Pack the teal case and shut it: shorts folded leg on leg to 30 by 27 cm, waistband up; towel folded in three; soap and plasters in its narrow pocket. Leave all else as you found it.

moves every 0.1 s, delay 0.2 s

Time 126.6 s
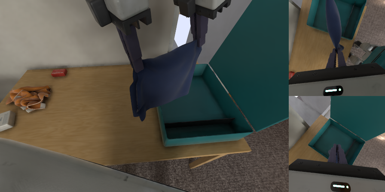C552 R546550345540588525552500415006e574500278 L496550314518598511552500414008e415515312 E514552

hold
R500500500
E499500
E484502
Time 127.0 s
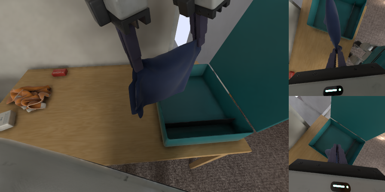C552 R546549345540588525552500415006e574500278 L495550314518598511552500414008e415515312 E514552

E457505
E430508
E418510
E429509
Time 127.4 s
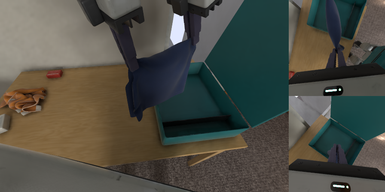C552 R539549348539588527557500418006e570499283 L490550314517598512557500418008e410515306 E511552

E456506
hold
hold
hold
